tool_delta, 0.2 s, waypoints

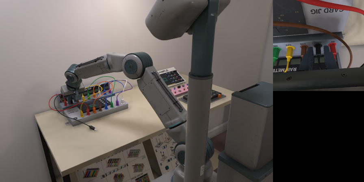R -377 499 1099, -31 83 46, -83 0 -56, 22. Base. Camera 570, -2 39 92, 100 5 0

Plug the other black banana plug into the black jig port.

R492501467498509496500 B500500500
